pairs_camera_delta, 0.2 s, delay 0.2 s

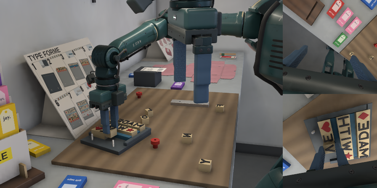R -90 97 933, 3 96 29, 57 -26 78, 27. L 78 -17 521, 3 95 30, -14 -29 95, 110. Base. Camera 430, -3 -95 -30

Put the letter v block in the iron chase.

R: position x=+0 y=+10 z=+6 rotation rx=+0.0 ry=-0.1 rz=+0.1 grip=-9 | L: position x=+0 y=+0 z=+0 | base forward=+0 left=+0 turn_left=+0.0
